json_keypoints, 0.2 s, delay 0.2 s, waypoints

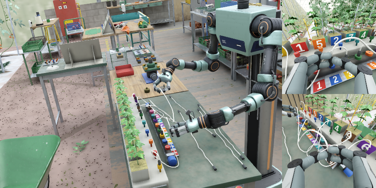R 558 -159 149, 72 49 -49, 63 -76 15, 2, tips 0 -11 129, 12 6 131, -12 10 131. L 681 246 111, 87 -43 -23, -47 -87 -14, 2, tips 0 15 130, 12 -2 132, -12 -5 133. Base. Camera 1157 1344 843, -28 -87 -40, -93 35 -12
{"right": {"points": [471.5, -218.0, 207.9, 550.8, -150.6, 147.1, 564.6, -167.4, 150.5], "thumb": [0.0, -11.1, 129.0], "index": [11.5, 6.0, 131.2], "middle": [-11.5, 10.0, 130.6]}, "left": {"points": [576.5, 298.2, 139.3, 676.0, 237.0, 109.8, 686.2, 255.9, 112.9], "thumb": [0.0, 14.8, 130.4], "index": [11.5, -2.5, 132.1], "middle": [-11.5, -5.5, 132.5]}, "base": [0.0, 0.0, 0.000]}

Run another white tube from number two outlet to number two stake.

{"right": {"points": [474.3, -203.9, 197.8, 566.7, -137.4, 158.6, 577.4, -154.2, 160.4], "thumb": [0.0, 5.0, 117.9], "index": [11.5, -9.1, 122.0], "middle": [-11.5, -4.0, 122.5]}, "left": {"points": [588.5, 277.3, 113.2, 697.7, 227.3, 104.9, 704.5, 246.1, 105.3], "thumb": [0.0, -5.2, 117.4], "index": [11.5, 13.5, 120.2], "middle": [-11.5, 13.6, 120.6]}, "base": [0.0, -0.4, 0.000]}
